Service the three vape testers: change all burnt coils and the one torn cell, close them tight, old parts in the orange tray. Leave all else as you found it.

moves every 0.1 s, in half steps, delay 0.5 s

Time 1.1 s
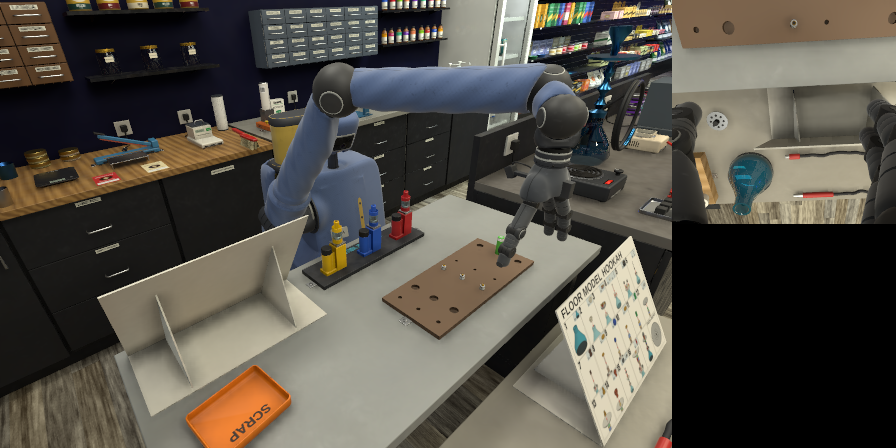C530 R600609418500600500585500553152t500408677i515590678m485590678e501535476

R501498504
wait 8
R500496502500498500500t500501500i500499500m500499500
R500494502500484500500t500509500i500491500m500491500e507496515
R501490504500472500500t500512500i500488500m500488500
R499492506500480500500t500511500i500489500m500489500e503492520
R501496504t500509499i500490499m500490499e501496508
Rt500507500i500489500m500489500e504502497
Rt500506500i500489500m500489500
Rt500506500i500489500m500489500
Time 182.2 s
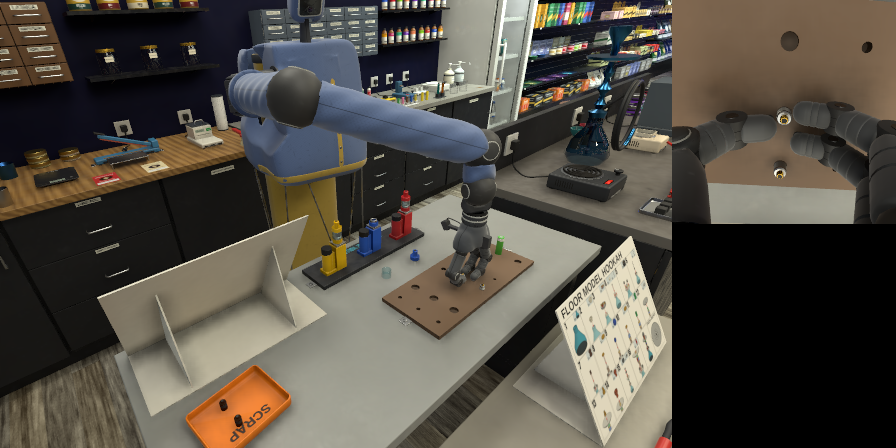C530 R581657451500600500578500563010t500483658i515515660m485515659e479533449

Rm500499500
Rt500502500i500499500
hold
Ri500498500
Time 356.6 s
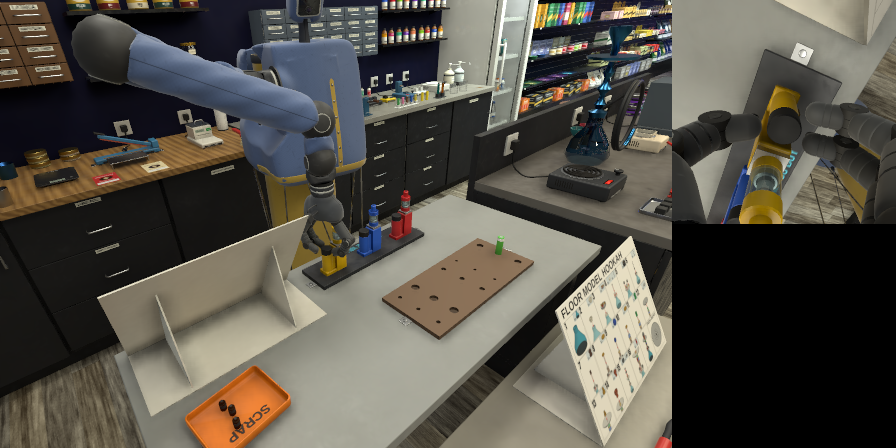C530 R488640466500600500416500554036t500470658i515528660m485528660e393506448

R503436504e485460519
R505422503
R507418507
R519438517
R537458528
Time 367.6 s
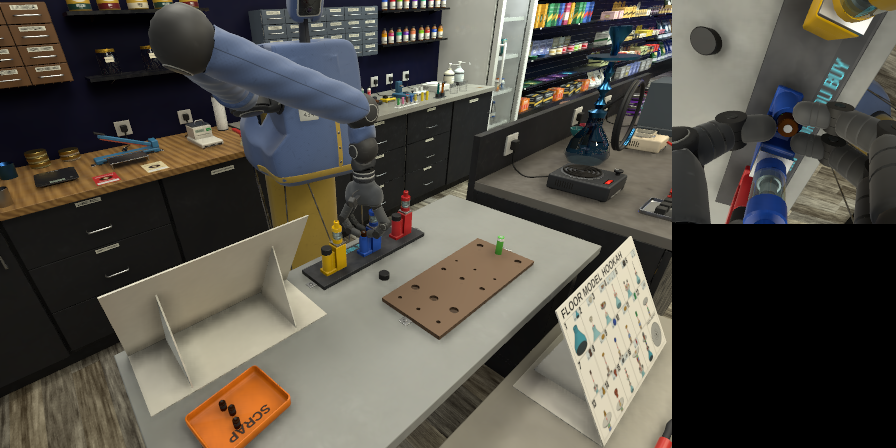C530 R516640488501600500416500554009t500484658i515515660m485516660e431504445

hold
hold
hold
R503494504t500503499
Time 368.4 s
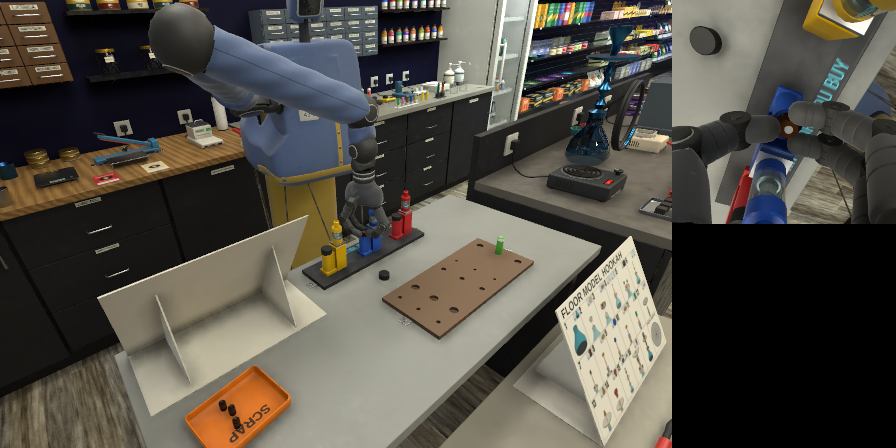C530 R516641488501600500416500554006t500485657i515513659m485514659e431504445

R500460502e488472510
R500458500
R502462502i500498500
R500476502t500502499
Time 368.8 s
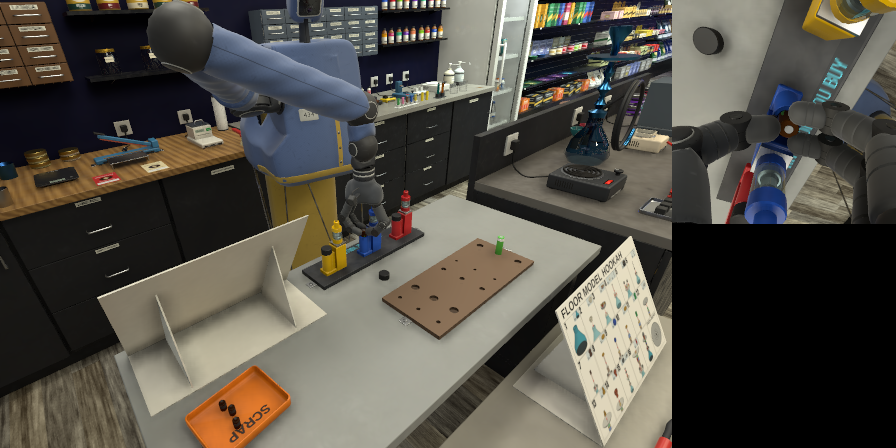C530 R517637488501600500416501554006t500485658i515513659m485514660e430502446

hold
hold
hold
R503484504500498502500
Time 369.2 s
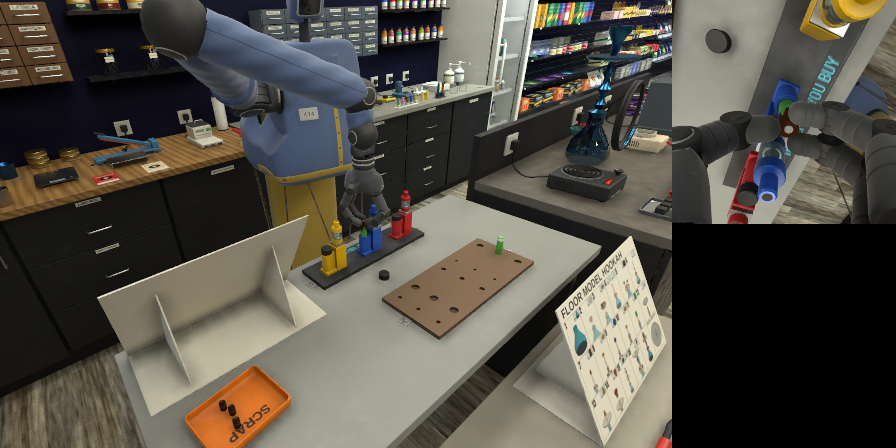C530 R517629488501600500416501554006t500485658i515513660m485514660e427496448

R503468504
R502452500
R501446494
R504454475e478474514
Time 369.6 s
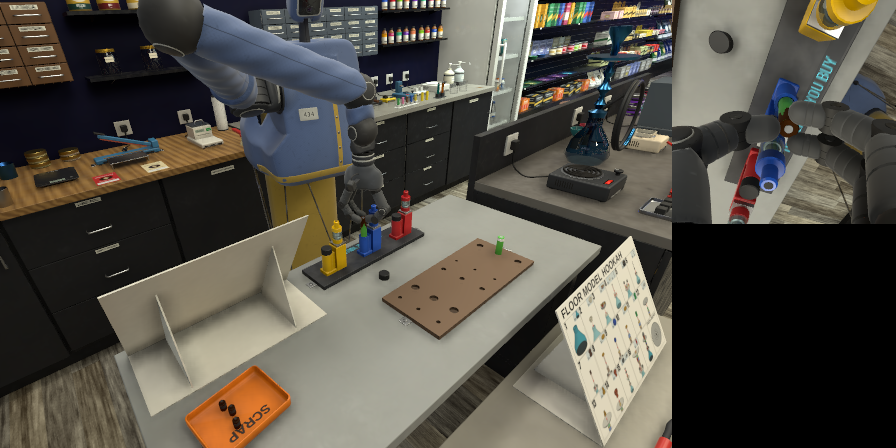C530 R516629488501600500416500554006t500485658i515513660m485514660e427495448

R508468452
R512484427
R512494408
R513500400e487510496
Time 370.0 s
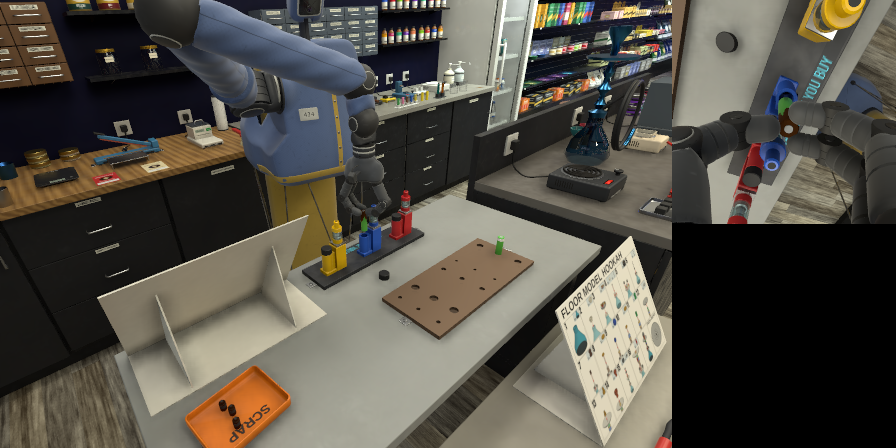C530 R516620487500600500415500553006t500485658i515513660m485514660e424490451

R513498398t500503499i500497499
R514496396i500497498m500497499
R515496398t500504498
R510498397i500496498m500496498e508508497
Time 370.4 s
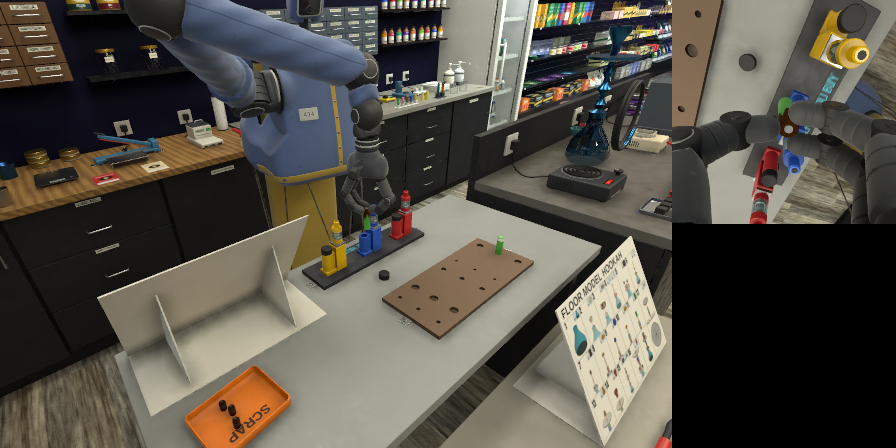C530 R518616472500600501415499553006t500485658i515513660m485514660e420489451

R507498399e510506496
R499496401e505508495
R489496404
R478498408
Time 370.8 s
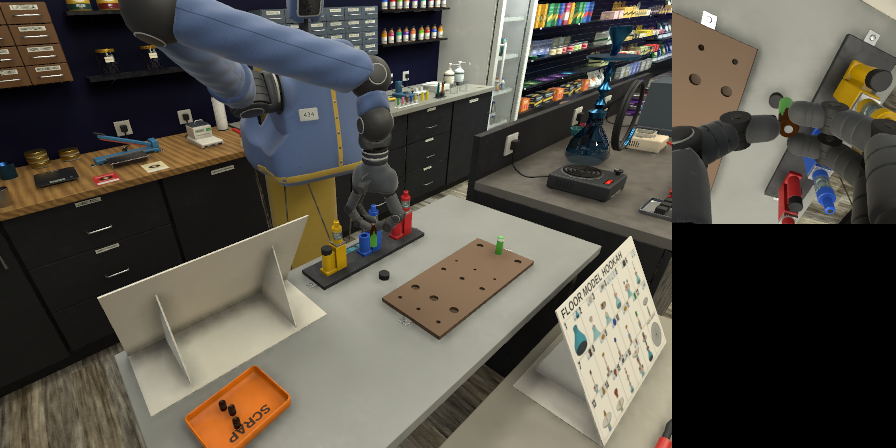C530 R521616449500600501415499553006t500485658i515513660m485514660e419492450

R468498412
R459496418i500497499m500497499
R448496424t500503499i500498499e478506500
R439498427
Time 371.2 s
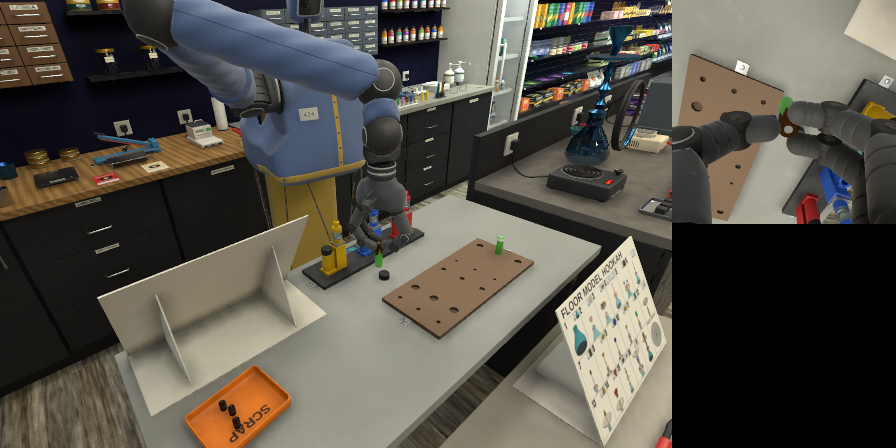C530 R521616427500600501415499553005t500485658i515512659m485513660e420493450

R431496433
R422496435
R416496438
R416496440e462506503
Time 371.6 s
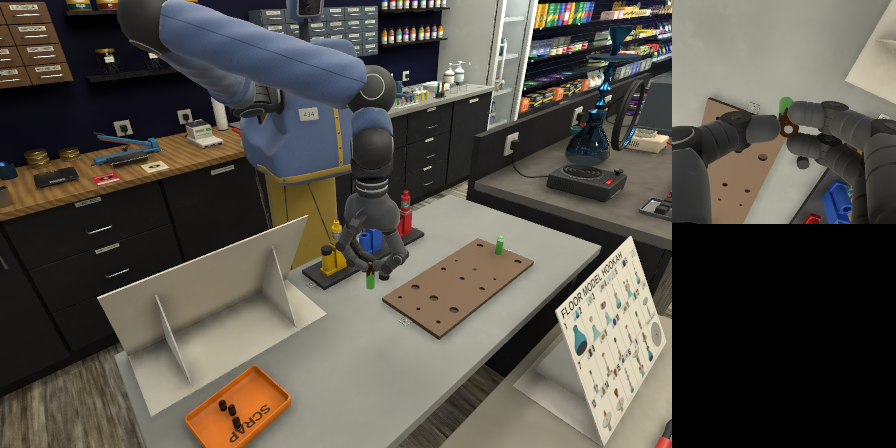C530 R510616406500600501415499553005t500485658i515512660m485514660e416494449

R416496440e464508502
R416494440e456534493
R414496440
R412500440
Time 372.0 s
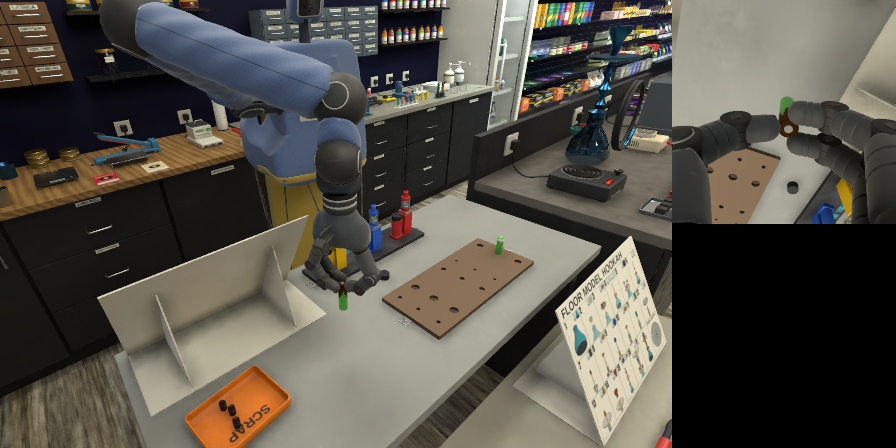C530 R495616393500600501415500553005t500485658i515513660m485514660e407496450

R417498441
R421496445
R430500449
R447516463
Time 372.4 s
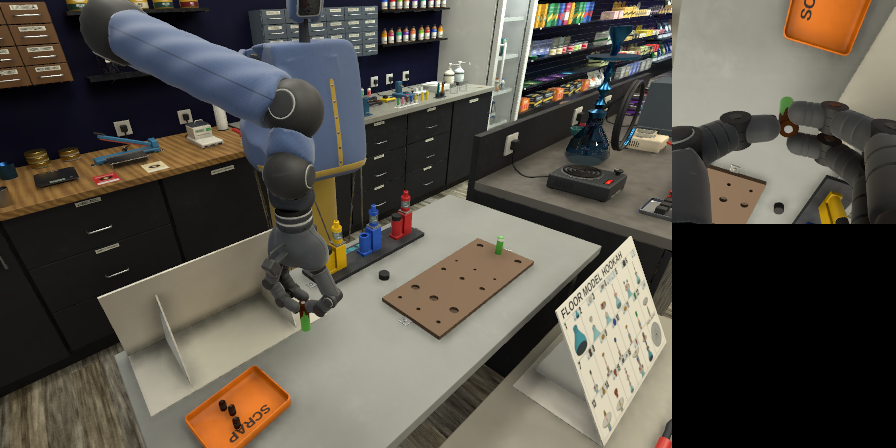C530 R474616377500600501415500553005t500485658i515513660m485514660e397500450

R466536478
R484554491e497550484
R496564499e497560482
R501556504
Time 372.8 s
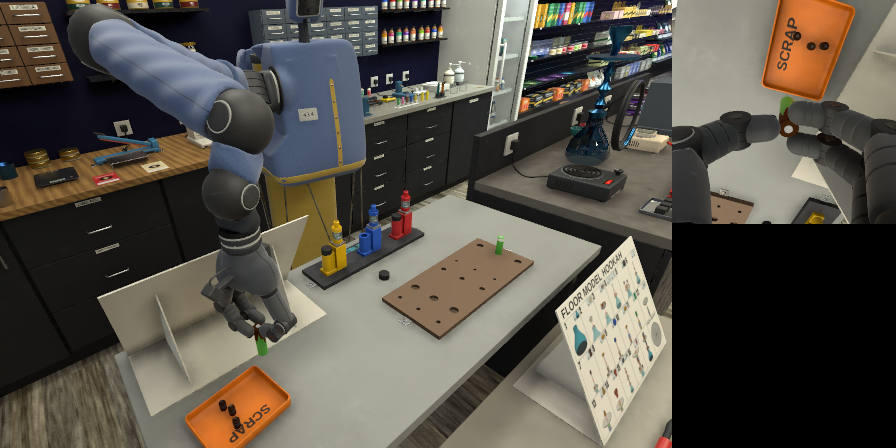C530 R458617365500600501415500553005t500485658i515513660m485514660e392502450

R501538504
R501516504
R501504506
hold
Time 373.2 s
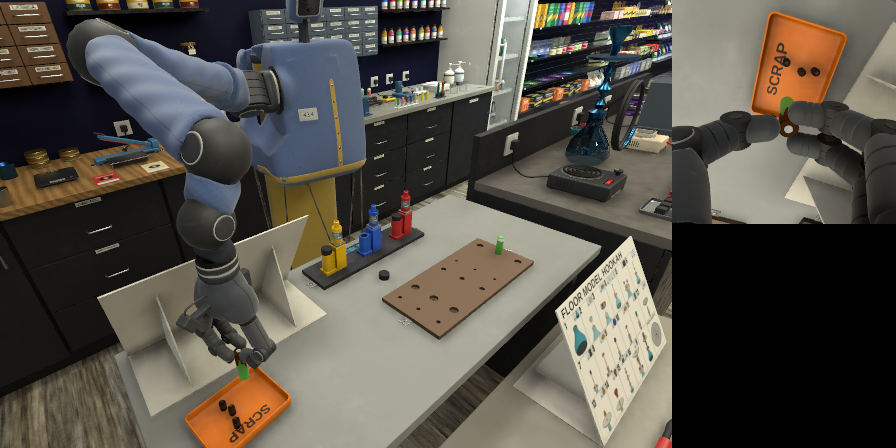C530 R454629363500600501415499553005t500485658i515513660m485514660e391511448

hold
R498520500
R496542501e502546487
R496550503e496560487
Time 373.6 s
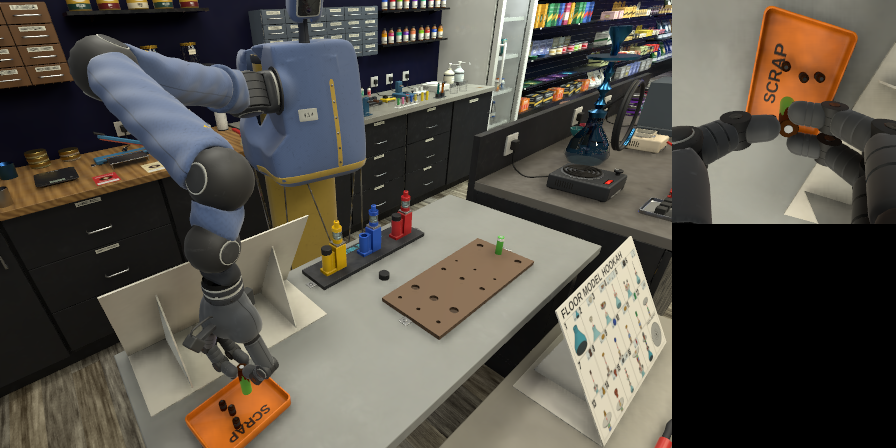C530 R454633363500600500415500553005t500485658i515513660m485514660e390514447

R499544504e496548490
R503528504498500498500e501528494
R503514504t500502499i500499499m500498499
R501502504t500501500i500499500m500499500
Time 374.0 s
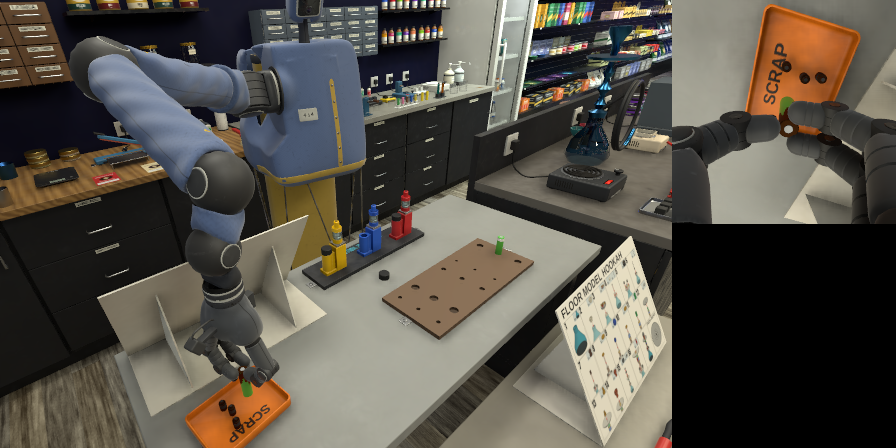C530 R454640363500600500415499553005t500485658i515513660m485514660e390518446

Rt500499500i500501500m500501500
Rt500498500i500502500m500502500
Rt500496500i500504500m500504500
Rt500495500i500505500m500505500
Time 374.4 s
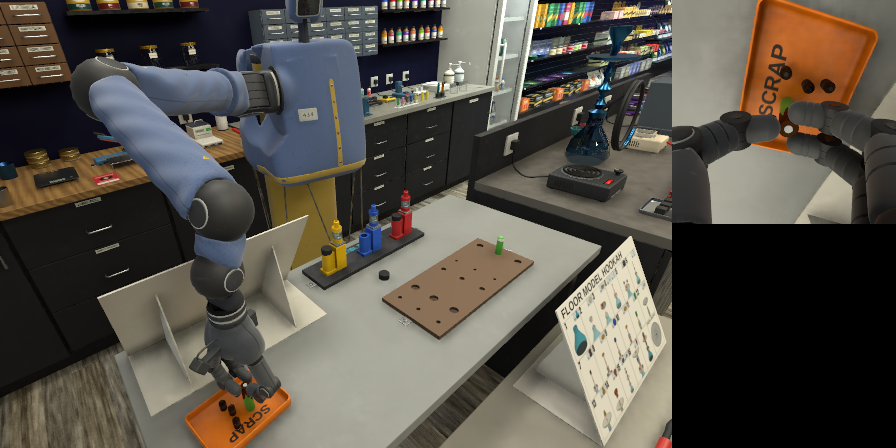C530 R454646362500600500415500553005t500485658i515513660m485514660e388523445

Rt500492500i500509500m500508500
Rt500495500i500507500m500506500
Rt500497500
Rm500501500
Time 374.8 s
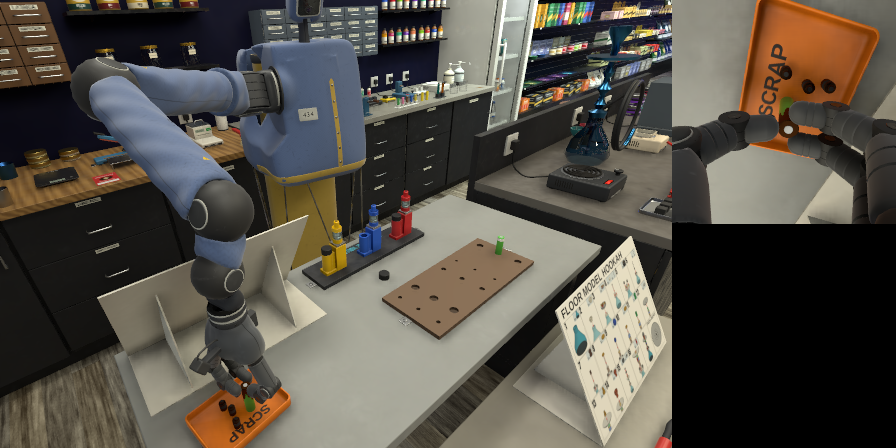C530 R454646363500600500415500553011t500482659i515515660m485516660e388524445

hold
hold
hold
R503482504
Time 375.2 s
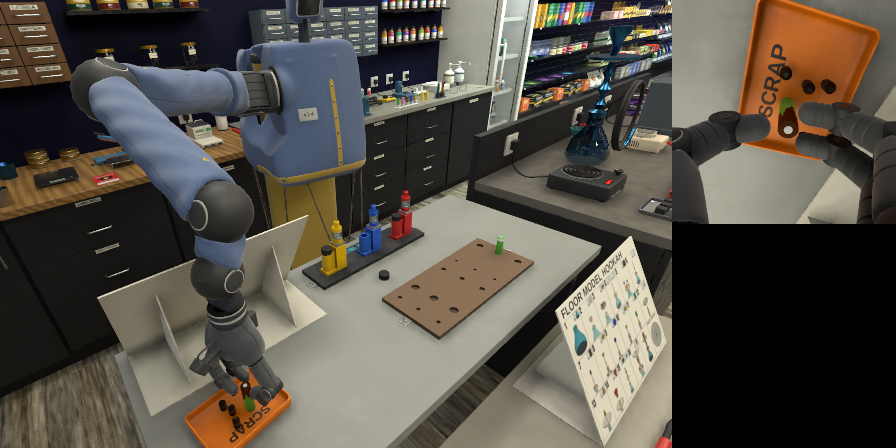C530 R454646363500600500415501553024t500476658i515523660m485523660e388524445

R503468504
R510462508
R519468517
R540474530
R559482545
R577490558
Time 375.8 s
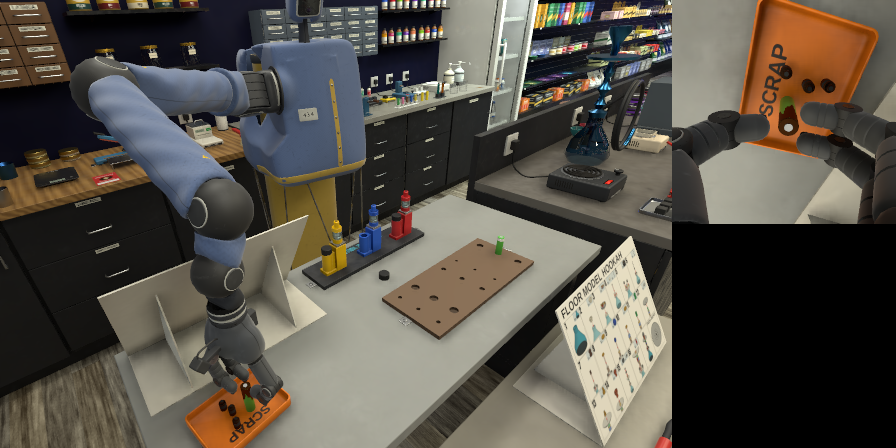C530 R454643363500600499415501553024t500476659i515523660m485523660e388522445

R586494564e537496491
R589494568
R589494568
R589496566
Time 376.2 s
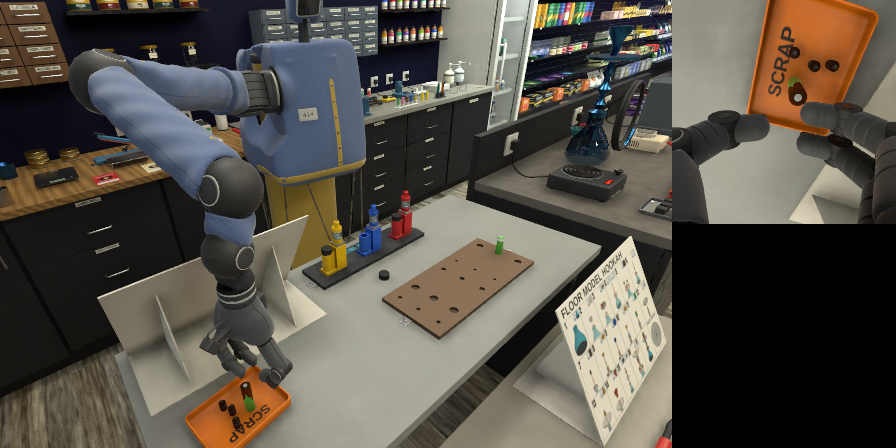C530 R462638368500600499415501553024t500476659i515523660m485523660e389520446

R589496566502500500500
R589496566e553500491
R589496566e556498492
R589496568e557502492
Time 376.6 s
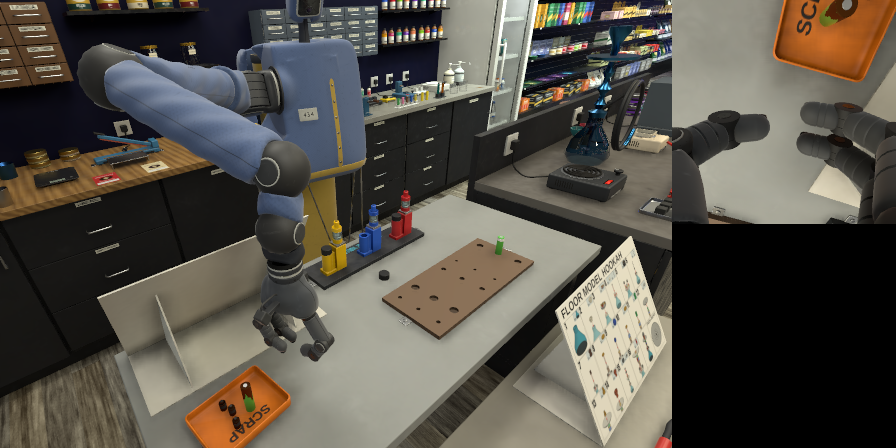C530 R483637384500600499415501553024t500476659i515523660m485523660e396518444

R587496568e557508492
R587494566e562506493
R587496566e564506495
R591496567e566506497
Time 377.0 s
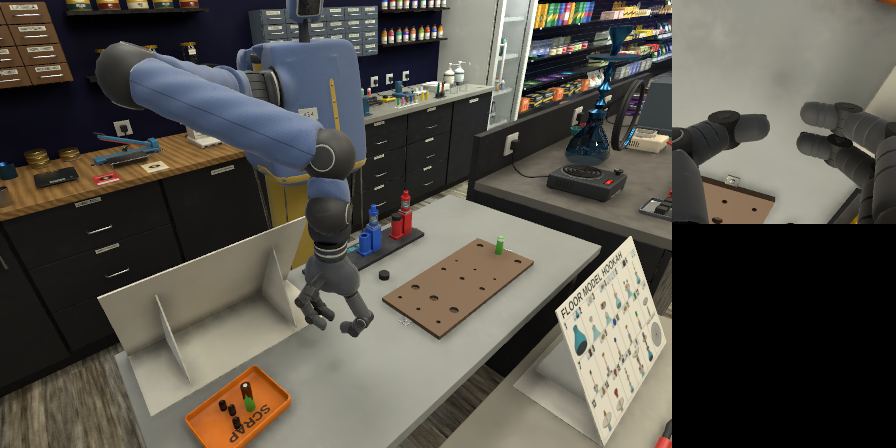C530 R502637397500600499415500553024t500476659i515523660m485523660e407517443

R589496568e571508498
R589494568e573504501
R589496568
R587496568
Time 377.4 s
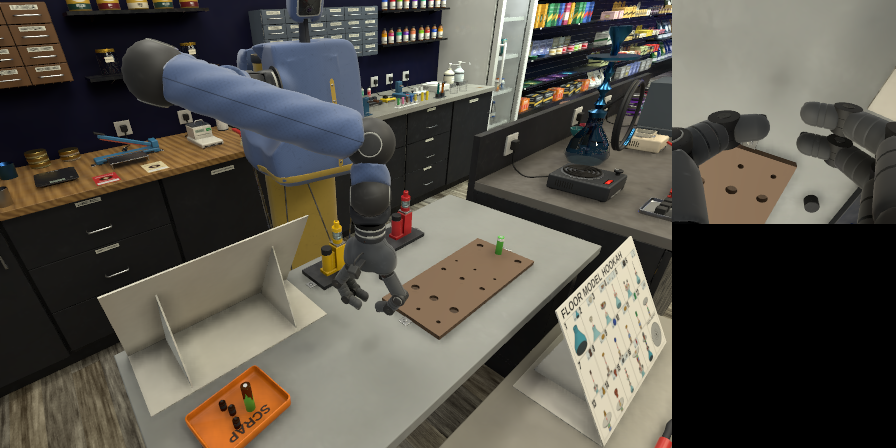C530 R521637411500600500415500553024t500476659i515523660m485523660e420517441

R587496566
R589496568e583500512
R589496568e591476523
R589494568e592476527
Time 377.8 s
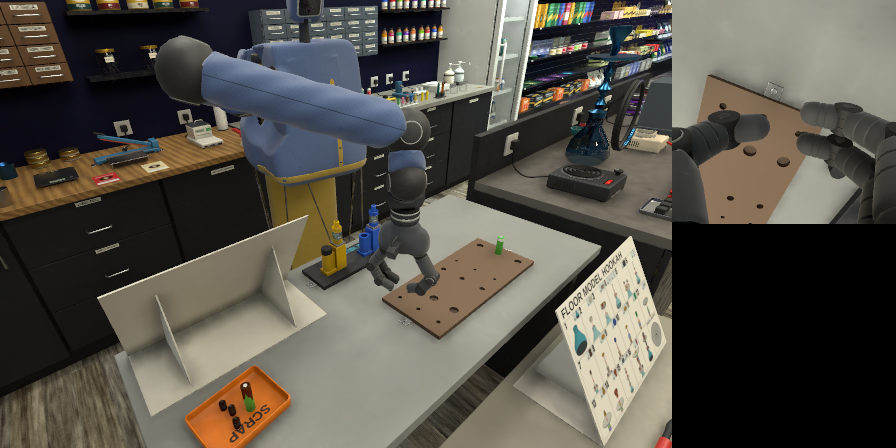C530 R538637424500600500415500553024t500476659i515523660m485523660e436517442

R587496568e585496524
R587496566e581508522
R587496566
R589496568
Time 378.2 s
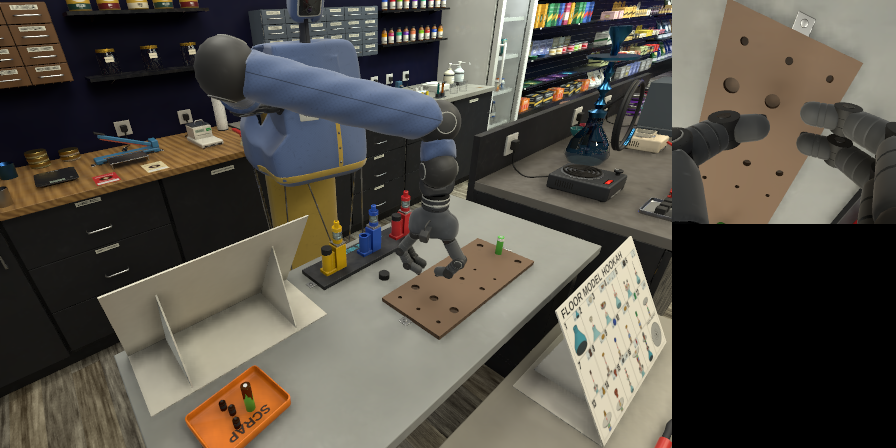C530 R557637438500600500415500553024t500476659i515523660m485523660e454515445

R587498568
R589496568
R589496566
R589496568e587510546
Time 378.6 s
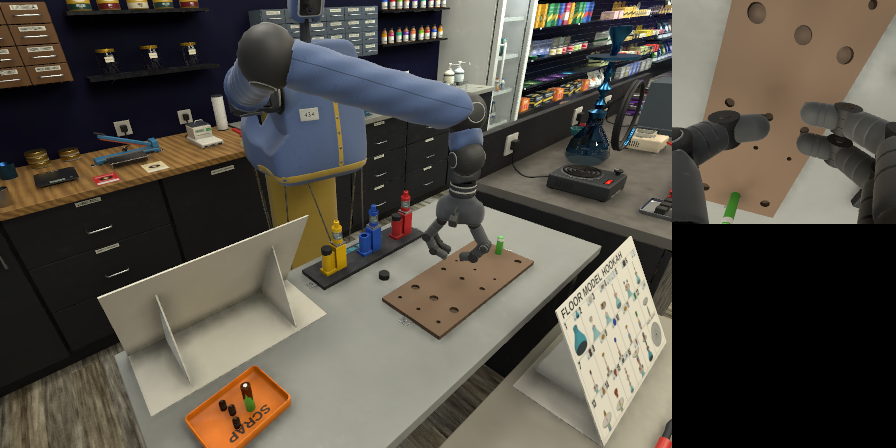C530 R575636452500600500415500553024t500476659i515523660m485523660e472514451

R587498568e586508550
R578500562
R566506551
R545514537
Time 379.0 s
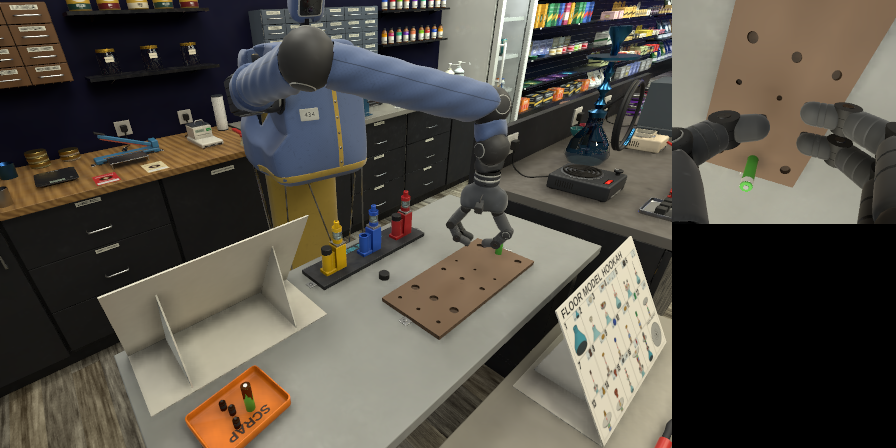C530 R597636468500600500415500553024t500476659i515523660m485523660e491517458

R526520522
R510514508
hold
R498496502
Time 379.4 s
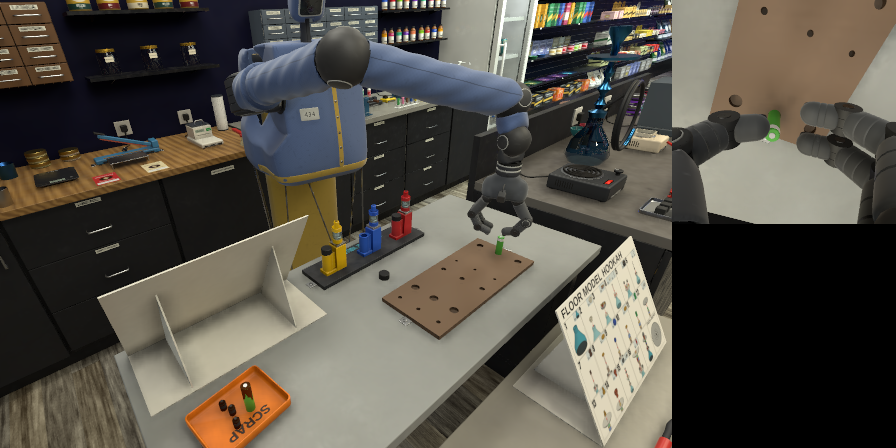C530 R613637479500600500415500553024t500476659i515523660m485523660e507518468

hold
hold
hold
hold
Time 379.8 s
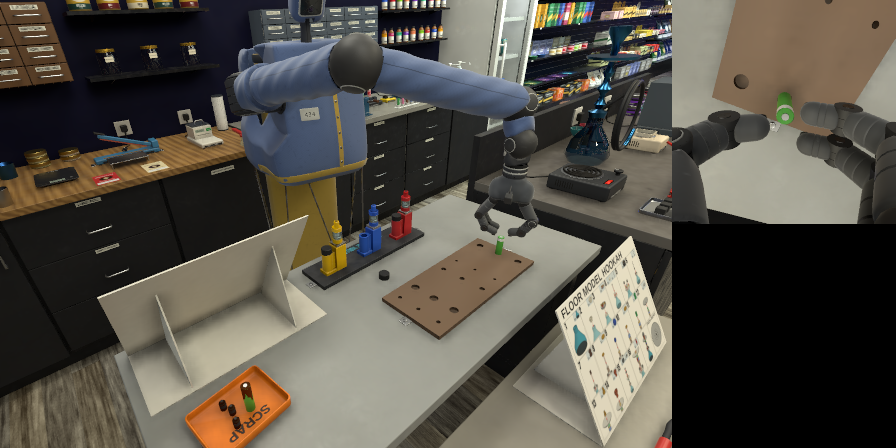C530 R615640481500600500415500553024t500476659i515523660m485523660e511521470

R498498500
hold
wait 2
R502516502
R504532501
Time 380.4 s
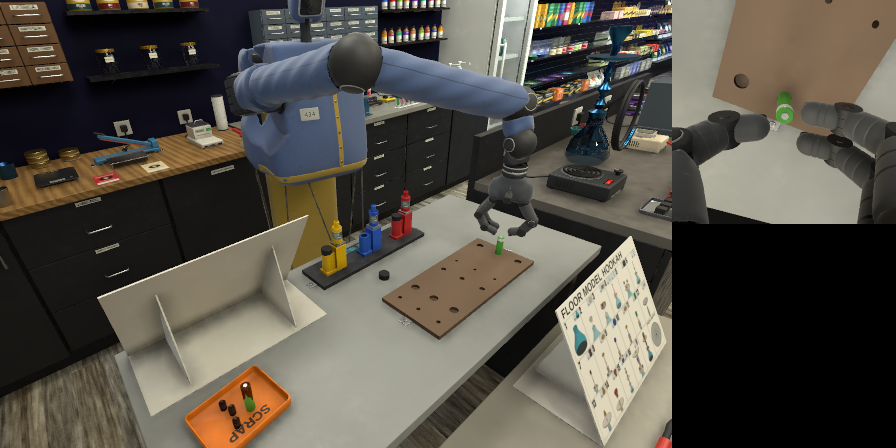C530 R615640481500600500415500553024t500476659i515523660m485523660e510521470

R505532503
R503518504498500500500
R500508502
R498500502
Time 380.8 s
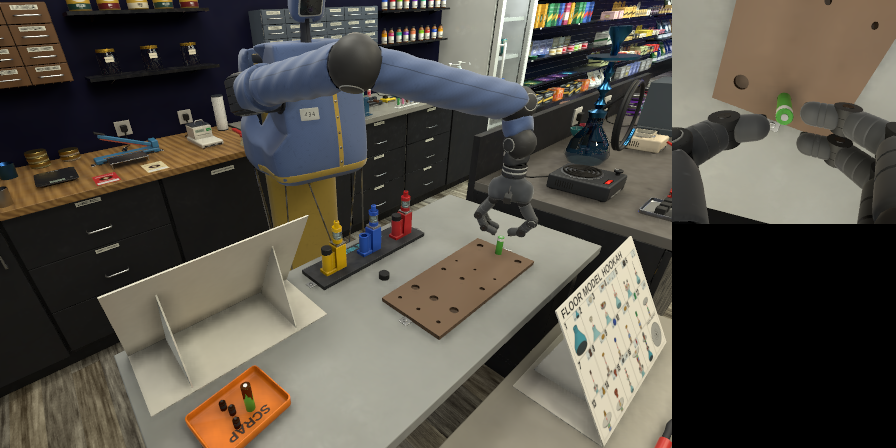C530 R615641481500600500415500553024t500476659i515523660m485523660e511522470

hold
Rt500505500i500496500m500496500
Rm500495500
Rt500505500i500496500m500495500
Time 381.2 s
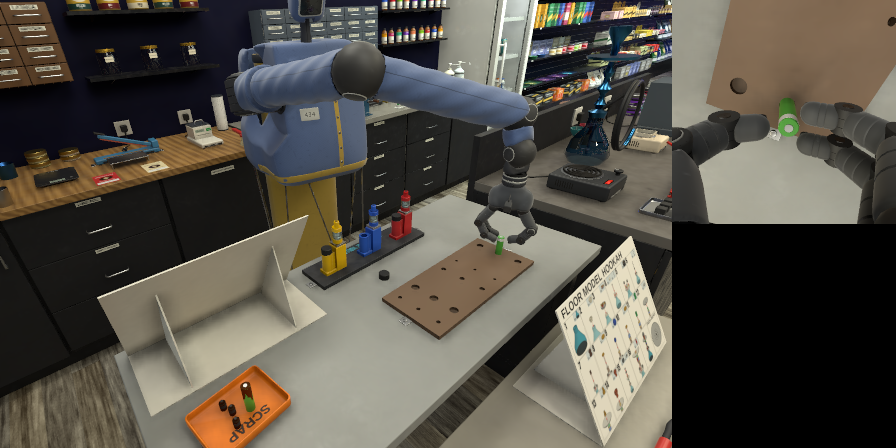C530 R616646481500600500415500553024t500476659i515523660m485523660e512525471

Rt500503500i500495500m500495500
Rt500503500m500495500
Rt500503500i500496500m500495500
Rt500503500i500495500m500495500
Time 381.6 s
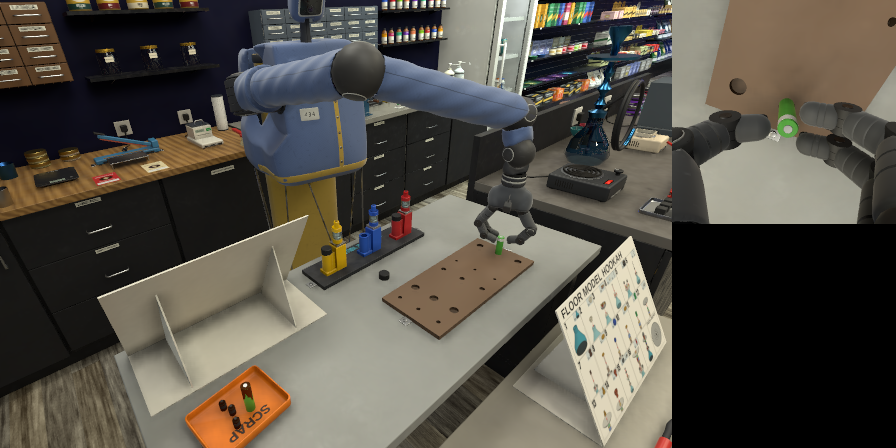C530 R615646481500600500415500553018t500479659i515521660m485520660e512525471

Rt500504500m500495500
Rt500500499i500501500m500500499
Rt500501498i500500499m500499499
Rt500503497i500498498m500498498
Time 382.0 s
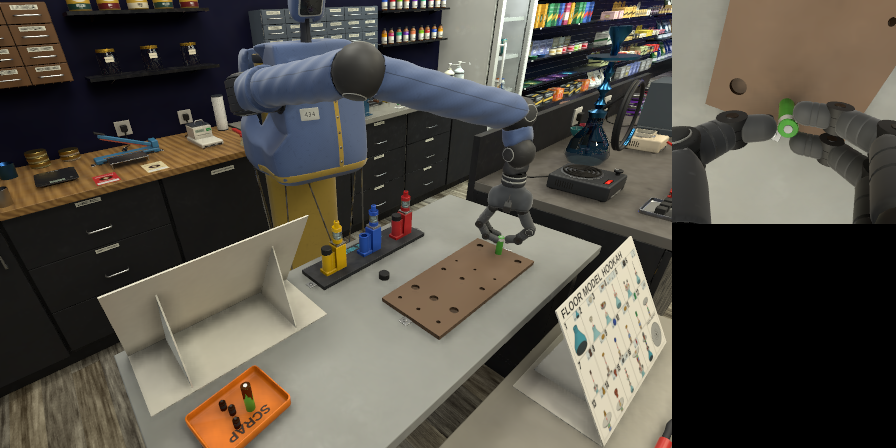C530 R615646481500600499415500553009t500483659i515516660m485514660e512525471

Rm500496498
Rt500502499i500498499m500498499
Rt500502499m500497499
hold
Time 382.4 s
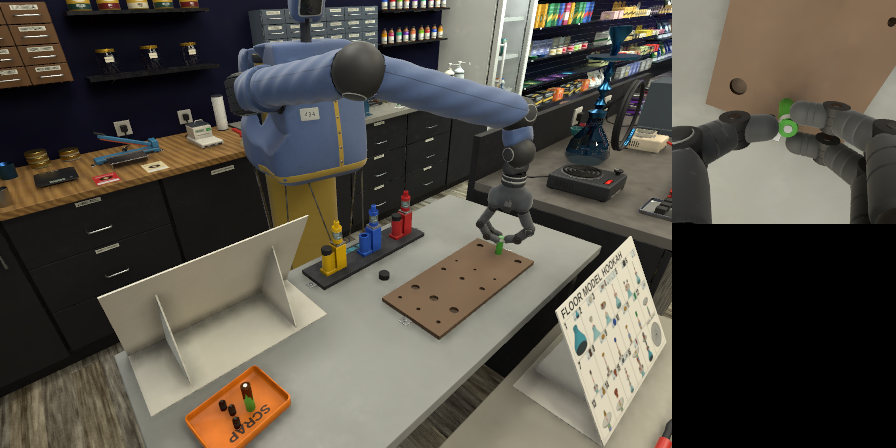C530 R615646481500600499415500553008t500484659i515515660m485513660e512525471

hold
R500484502i500498499
R500466502
R500446502
R499432504e495458509
R499412504e498424523
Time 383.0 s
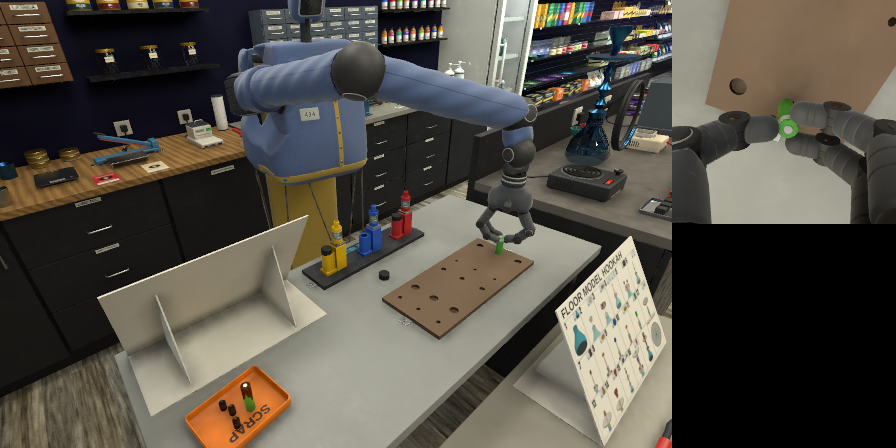C530 R615646481500600500415500553006t500484658i515514659m485512660e512525471

R500396502e497416527
R500390502e494428523
R496400503e492430526
R486418502t500503499i500497499e486430523
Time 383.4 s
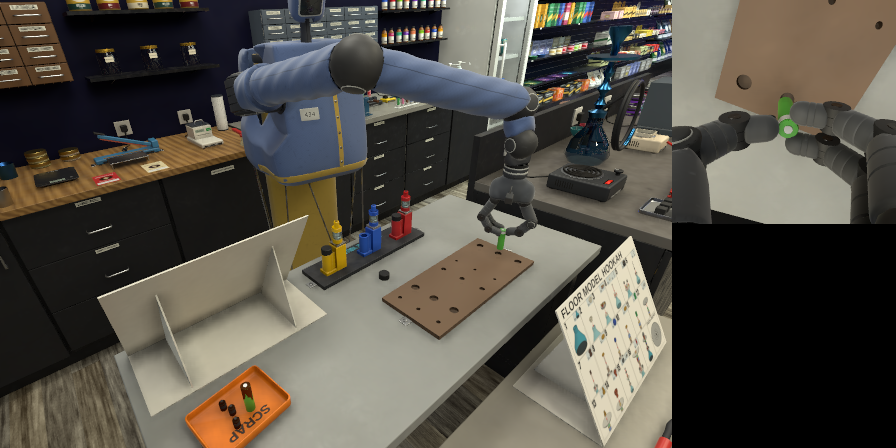C530 R615634481500600499415501553006t500484658i515514659m485512660e511518471

R468440504e473446507
R442468506t500502500i500498500e450468478
R418488506t500502499e432482459
R400496507t500503499i500498499e418486451
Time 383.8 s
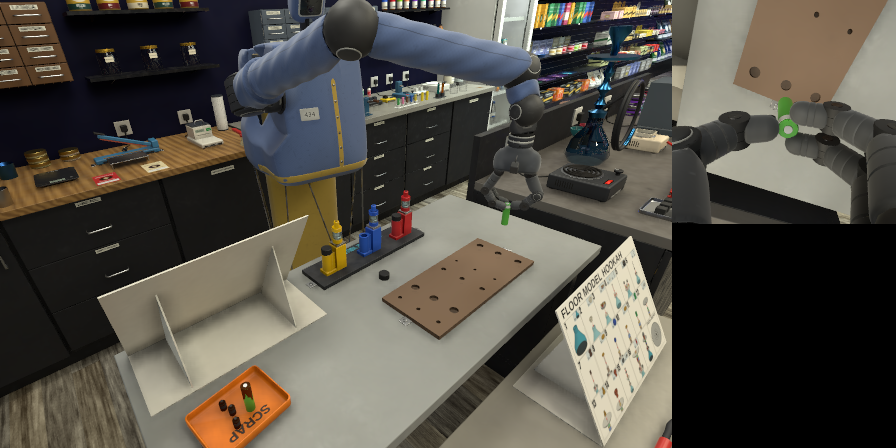C530 R615612481500600499415501553006t500484658i515514659m485512660e508500476

R390496509m500497498e410490451
R388496511t500504498i500497498m500496498e409492455
R388498511e410492459
R390498511e410494463
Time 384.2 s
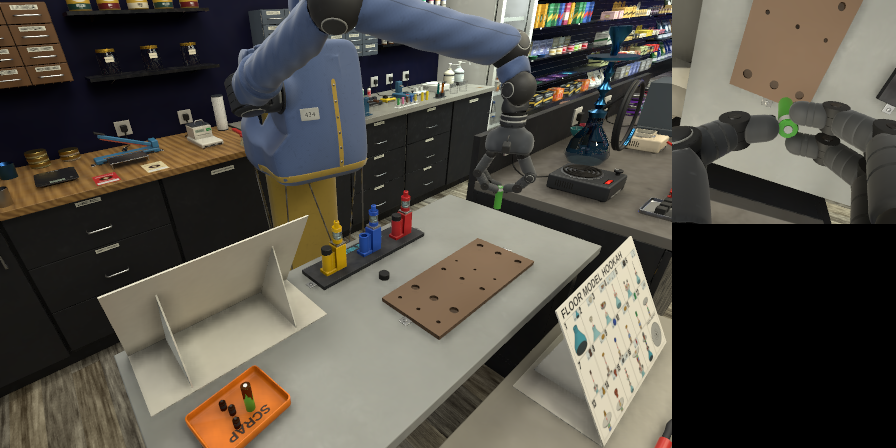C530 R601607482500600499415501553006t500484658i515514660m485512660e497490473

R392498511i500497499m500496498e411496467
R392498511e410496471
R390498511e406496474
R390498511e406500476
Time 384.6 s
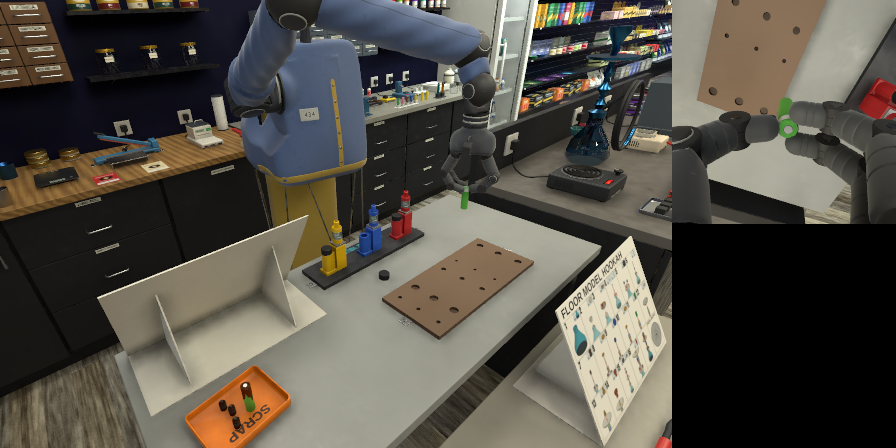C530 R580607483501600499415501553005t500485658i515513659m485512660e477487463

R392498511e405500480
R392498511e404500484
R392498511e402502487
R398498512e405504490
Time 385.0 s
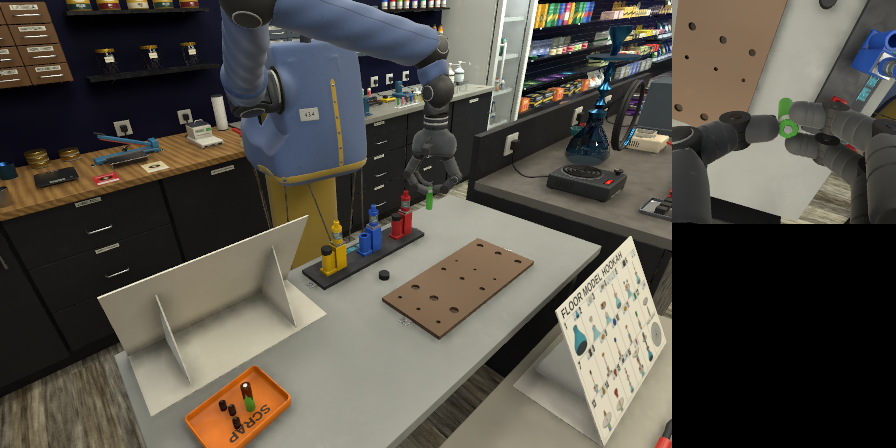C530 R556607485501600499415501553005t500485658i515513659m485512660e456485457

R410504510e417508492
R436522507e443518490
R460540505e473530486
R483562505e499542480
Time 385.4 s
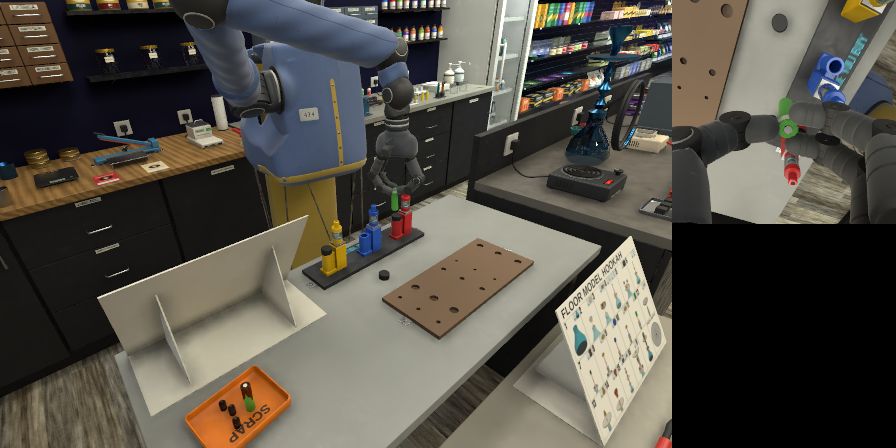C530 R532607487501600499415501553005t500485658i515513659m485512660e434485454

R496570503e514548477
R500560502e515544479
R498542502e505532485
R499520504
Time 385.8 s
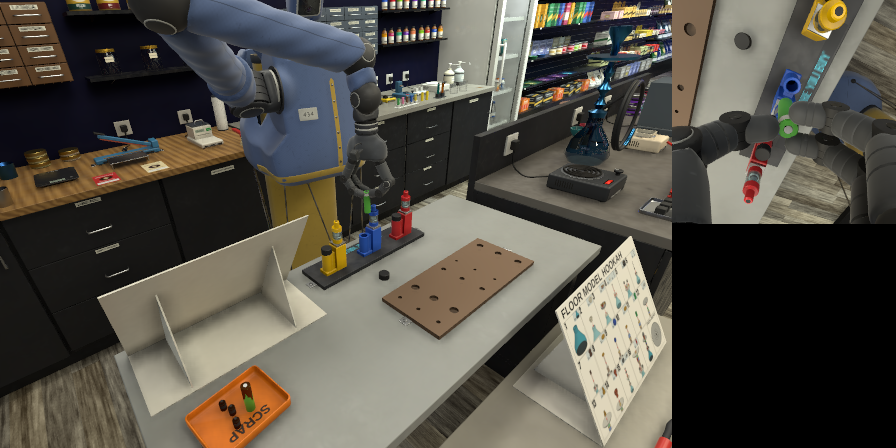C530 R517613488500600499415501553005t500485658i515513659m485512660e422488452

hold
hold
hold
hold
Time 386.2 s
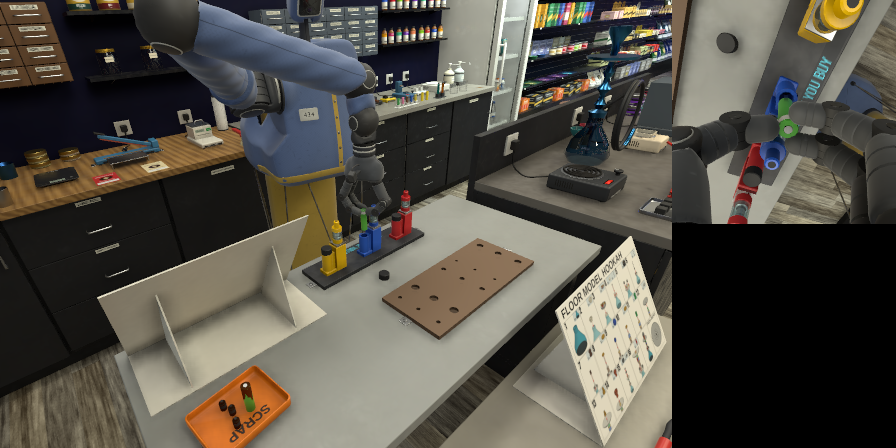C530 R516625488500600500415500553005t500485658i515513659m485512660e425496448

hold
R503498504
hold
R503496504
hold
